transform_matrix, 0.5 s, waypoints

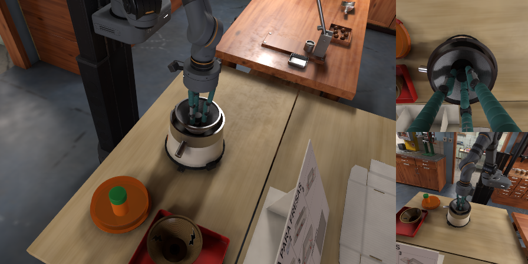R 491 -286 161, 1 0 -100, -66 75 -1, 28. Camera 738 -919 835, -24 63 -74, 90 42 7
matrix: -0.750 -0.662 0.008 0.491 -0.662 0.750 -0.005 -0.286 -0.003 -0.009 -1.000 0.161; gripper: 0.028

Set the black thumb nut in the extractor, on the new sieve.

matrix: -0.808 -0.589 0.006 0.490 -0.589 0.808 -0.008 -0.286 0.000 -0.010 -1.000 0.155; gripper: 0.000
